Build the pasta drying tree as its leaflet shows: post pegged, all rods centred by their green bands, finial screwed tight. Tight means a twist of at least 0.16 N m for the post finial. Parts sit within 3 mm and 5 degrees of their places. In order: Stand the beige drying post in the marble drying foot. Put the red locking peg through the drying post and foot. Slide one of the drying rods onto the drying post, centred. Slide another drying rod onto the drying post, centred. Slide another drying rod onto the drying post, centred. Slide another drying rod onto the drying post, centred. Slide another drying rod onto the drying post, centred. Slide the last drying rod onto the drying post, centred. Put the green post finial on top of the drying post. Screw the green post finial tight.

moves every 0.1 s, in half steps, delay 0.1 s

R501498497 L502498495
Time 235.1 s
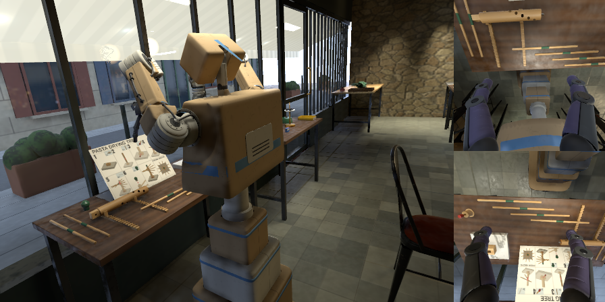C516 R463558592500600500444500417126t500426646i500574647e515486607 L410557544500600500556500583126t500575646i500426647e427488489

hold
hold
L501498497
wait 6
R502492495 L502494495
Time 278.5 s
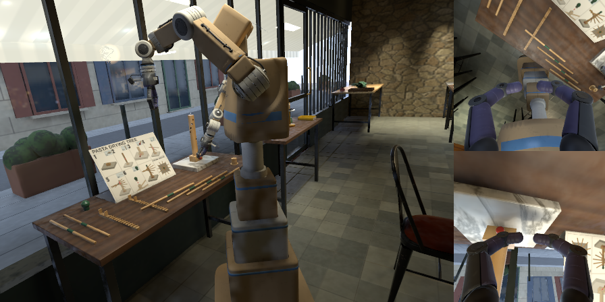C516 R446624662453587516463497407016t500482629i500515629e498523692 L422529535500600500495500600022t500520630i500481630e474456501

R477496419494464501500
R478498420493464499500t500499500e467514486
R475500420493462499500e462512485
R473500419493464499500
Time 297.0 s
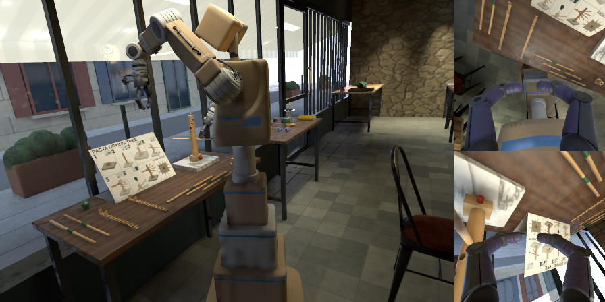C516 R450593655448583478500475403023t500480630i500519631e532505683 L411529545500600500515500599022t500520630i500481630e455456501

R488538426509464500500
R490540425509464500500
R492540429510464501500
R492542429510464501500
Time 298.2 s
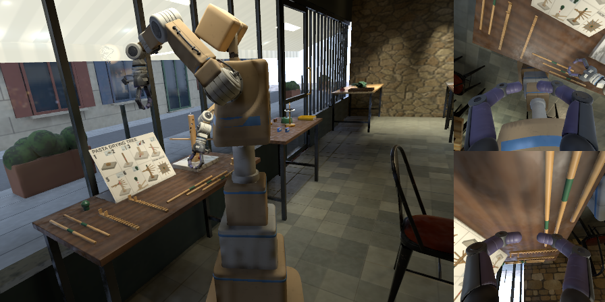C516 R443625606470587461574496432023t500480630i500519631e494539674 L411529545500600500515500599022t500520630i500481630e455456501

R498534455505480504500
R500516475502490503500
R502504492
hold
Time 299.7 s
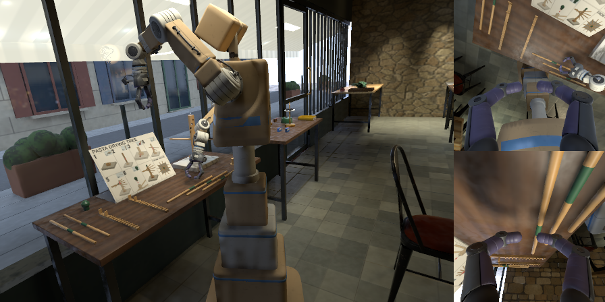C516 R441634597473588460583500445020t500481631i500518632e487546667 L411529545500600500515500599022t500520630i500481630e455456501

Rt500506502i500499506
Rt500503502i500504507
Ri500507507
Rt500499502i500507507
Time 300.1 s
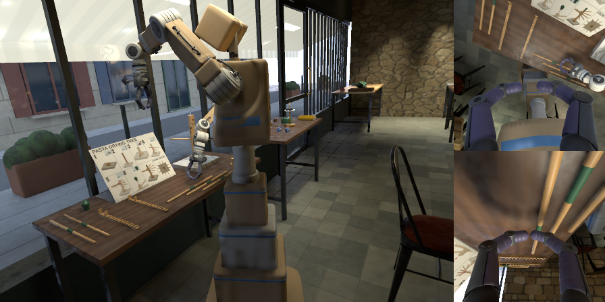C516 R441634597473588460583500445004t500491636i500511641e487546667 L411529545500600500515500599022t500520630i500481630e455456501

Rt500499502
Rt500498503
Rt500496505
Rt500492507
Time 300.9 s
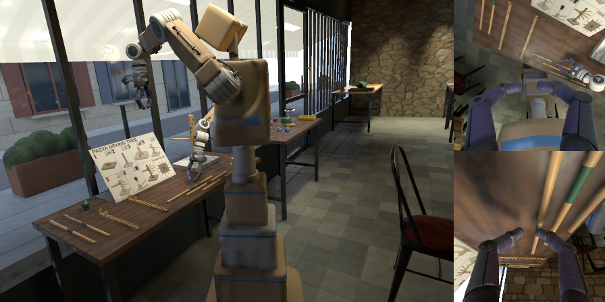C516 R441634596473588460583500445019t500482646i500518647e486546666 L411529545500600500515500599022t500520630i500481630e455456501

R501508461
R499512466
R500514479
R501516490
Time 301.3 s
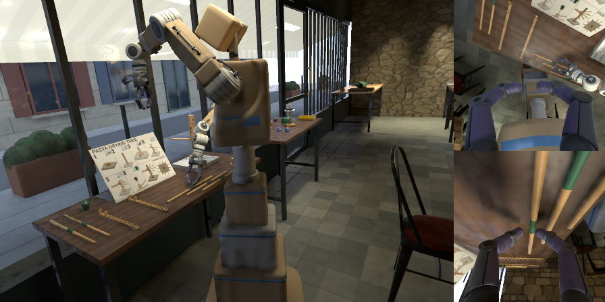C516 R441636589473588460583500445019t500482646i500518647e484550662 L411529545500600500515500599022t500520630i500481630e455456501

R502516499
R500514500
R493506504
R488500507502502499500
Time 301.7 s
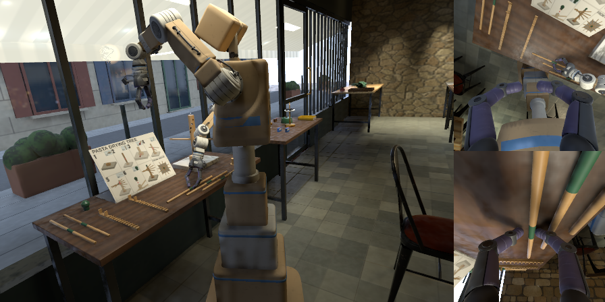C516 R441640588474588460584500445019t500482646i500517647e484552660 L411529545500600500515500599022t500520630i500481630e455456501

R486500508t500499501i500501500
R487500510t500498501
R487500510t500497501i500499500
R487500510t500496501
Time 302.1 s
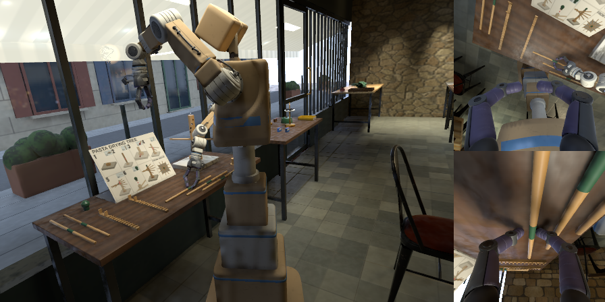C516 R438640590474588460583500444020t500483646i500519647e483551660 L411529545500600500515500599022t500520630i500481630e455456501

R492500507t500495501i500497500
Rt500495501i500496499
Ri500496499
Rt500501500i500501500
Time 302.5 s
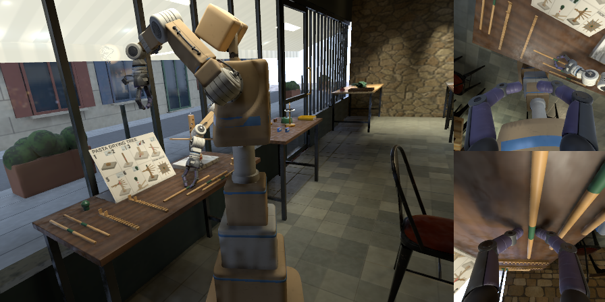C516 R436640591474588460583500444019t500481646i500516646e482551660 L411529545500600500515500599022t500520630i500481630e455456501

Rt500495500i500509500
R502490499t500488495i500516484
R503476501t500487489
R507470505t500491485i500509487e497480515
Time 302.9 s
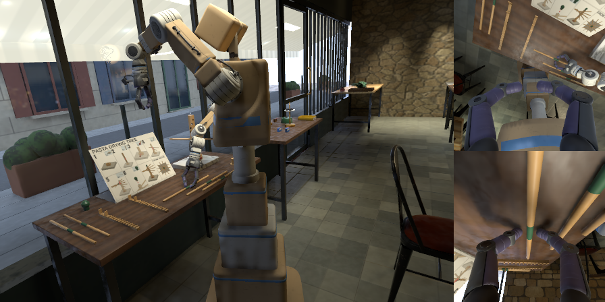C516 R436639592474588461583500444028t500477645i500522643e482550660 L411529545500600500515500599022t500520630i500481630e455456501

R515474514t500498489i500498496
R522480522t500502494i500494499
R526486526i500493500
R520492519t500503499i500495500
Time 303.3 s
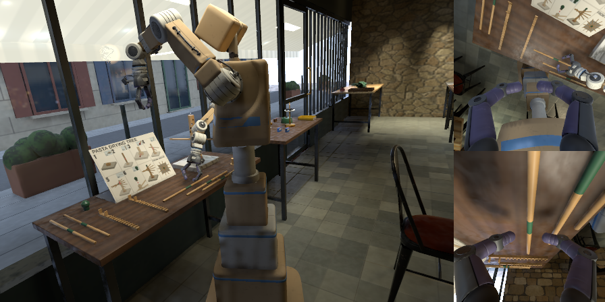C516 R439634595473588461583500444039t500470631i500526631e484546665 L411529545500600500515500599022t500520630i500481630e455456501

R508496507t500506500i500495500
R502496499t500506500
hold
Rt500503500
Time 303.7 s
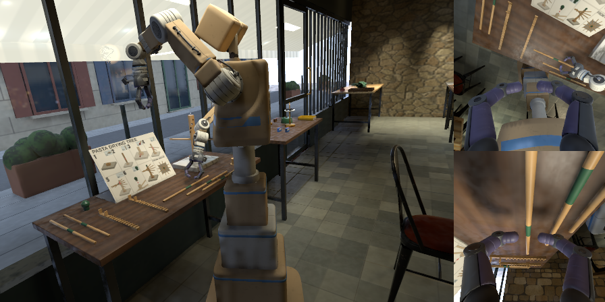C516 R441634598474588461583500444027t500476630i500520631e487545667 L411529545500600500515500599022t500520630i500481630e455456501

Rt500502500
R502500499t500500501
R499518498t500503498i500492496
R497536499t500500499i500499500
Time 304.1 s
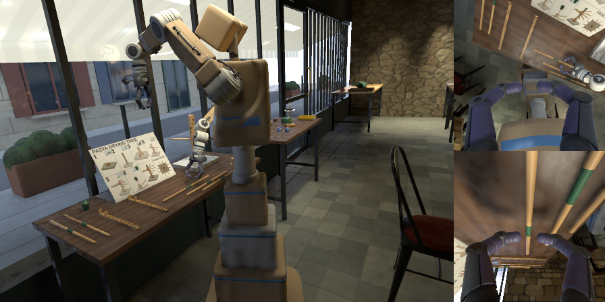C516 R441634598474588461583500444024t500479630i500519631e487545667 L411529545500600500515500599022t500520630i500481630e455456501

R497536499t500501500i500501501
R500528500t500500501i500504502
R500524500
R502520499
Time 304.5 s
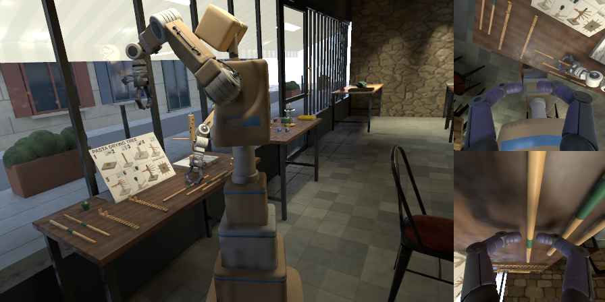C516 R440643598474588460583500444022t500480630i500519631e487550663 L411529545500600500515500599022t500520630i500481630e455456501

R503510498
hold
hold
R503502498500500500500t500505501i500496501
hold
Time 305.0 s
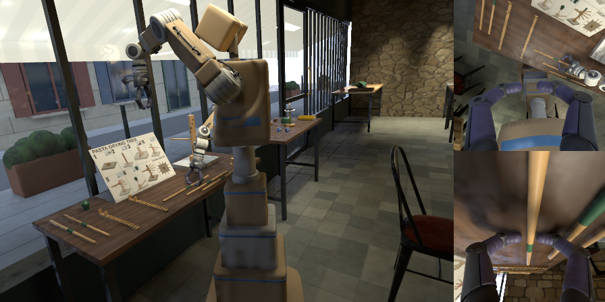C516 R440644598473588460583500444021t500481629i500518630e487550663 L411529545500600500515500599022t500520630i500481630e455456501

Ri500496501
Rt500503501i500496501
Ri500496501
Rt500502501i500496501
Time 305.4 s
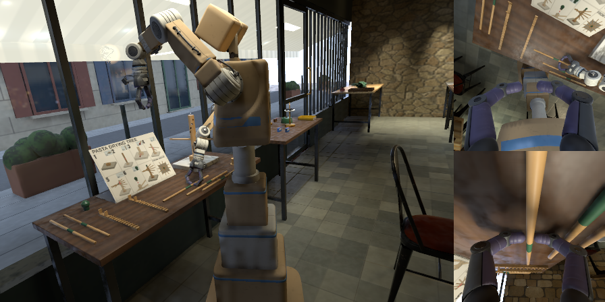C516 R440644598473588460583500444010t500486629i500513630e487550663 L411529545500600500515500599022t500520630i500481630e455456501

Rt500503501i500496501
Rt500500499i500497499
Rt500505496i500489493
Rt500510493i500482488
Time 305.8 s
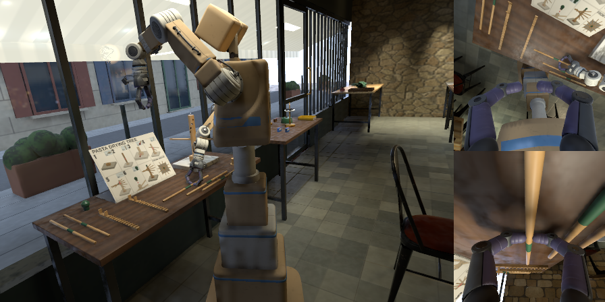C516 R440644598473588460583500444007t500487629i500511629e487551663 L411529545500600500515500599022t500520630i500481630e455456501

R503502501t500512492i500481487
Rt500513493i500480488
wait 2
R503488498i500480487
R503468501
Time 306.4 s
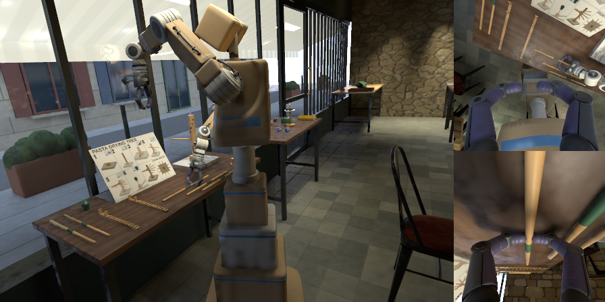C516 R441644598474588460583500444006t500488629i500511630e487550663 L411529545500600500515500599022t500520630i500481630e455456501

R501440511t500511493i500482488
R508420526t500507495i500487492
R520412539500502500500i500486492
R529414552500504500500t500509494i500484490
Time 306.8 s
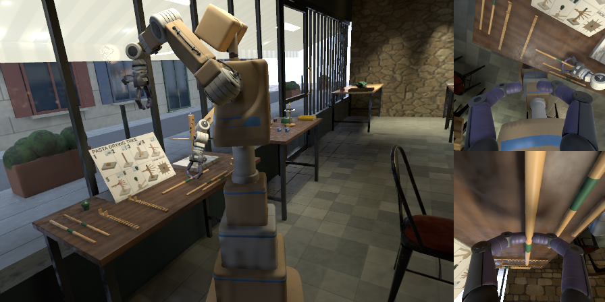C516 R441633601473588461583500444006t500488629i500511630e489544669 L411529545500600500515500599022t500520630i500481630e455456501

R539420561500508500500t500511494i500483489
R545426569500512500500t500512493i500481487
R551434570499514498500t500513492i500480486
R554438571499514498500t500514491i500478485
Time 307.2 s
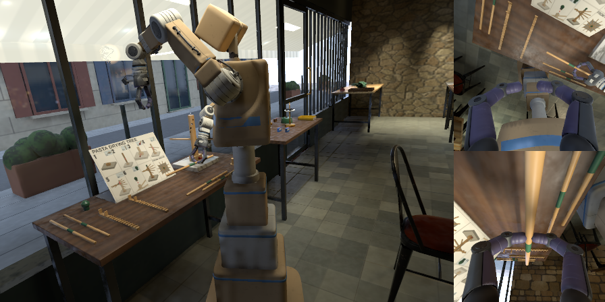C516 R449616615470588463579501439006t500488629i500511630e502530680 L411529545500600500515500599022t500520630i500481630e455456501

R555440573500514500500
R557444576500516500500
R559448577497516499500
R560454574497516499500
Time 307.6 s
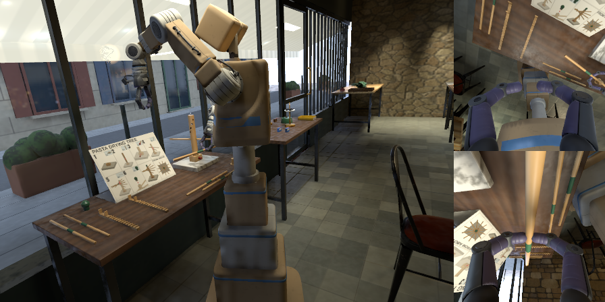C516 R462602633466588467570501429006t500488629i500511630e528509684 L411529545500600500515500599022t500520630i500481630e455456501

R560456579500516500500e596434476
R560458579500516500500e584442466
R561462580500518500500e577444461
R563466579500518500500e566450458
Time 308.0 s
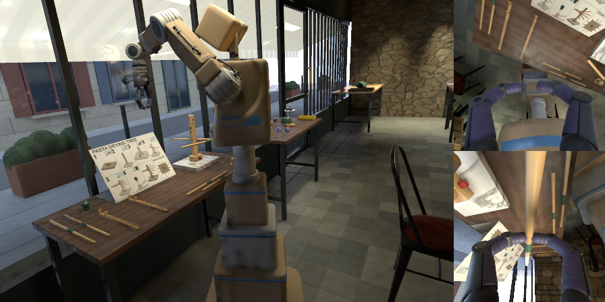C516 R475592651462588471560500420006t500488629i500511630e548495677 L411529545500600500515500599022t500520630i500481630e454456501

R562468582500518500500t500512493i500480487e555458460
R563472584500518500500t500509495i500485491e544466464
R561478585500520500500e533476470
R560482586500520500500t500506497i500489494e524484477
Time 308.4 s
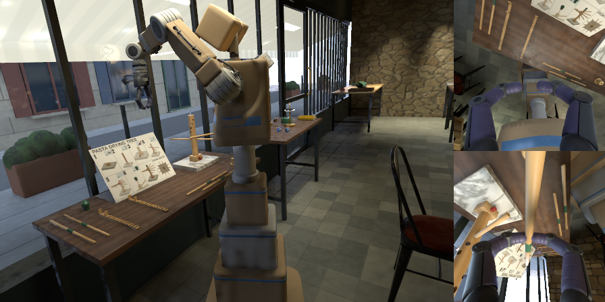C516 R487587668458588476550500413006t500488630i500511631e557488670 L411529545500600500515500599022t500520630i500481630e454456501

R559490588500522500500e517496486
R555500590502524499500t500506496
R544522586502526499500t500507496i500488493
R532540581500528500500i500489494
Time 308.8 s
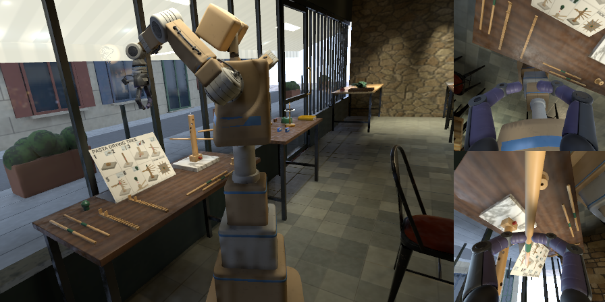C516 R499585688455588483535500406006t500488630i500511631e561486666 L411529545500600500515500599022t500520630i500481630e454456501

R513544555500522500500t500508495i500487492
R497542527502514499500t500509494i500485490
R493524508t500511493i500483489
R497504499t500512492i500481487
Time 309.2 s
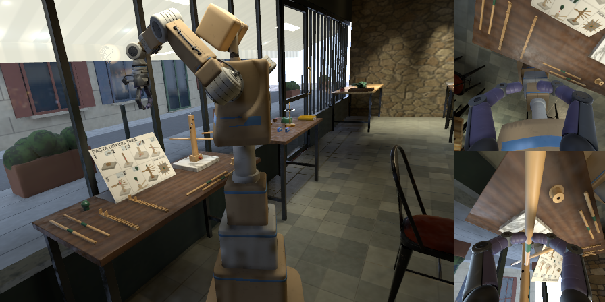C516 R502596701452587490519499402006t500488630i500511631e558495671 L411529545500600500515500599022t500520630i500481630e454456501

Rt500511493i500482488
Rt500508496i500488493
Rt500506497i500489494
R491494496502500499500
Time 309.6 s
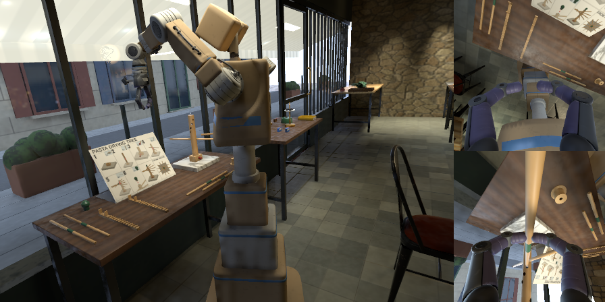C516 R502596701453588491519500402006t500488630i500511631e558495671 L411529545500600500515500599022t500520630i500481630e454456501

R482490492t500506496
R482488492501500497500
R483488494
R483492494
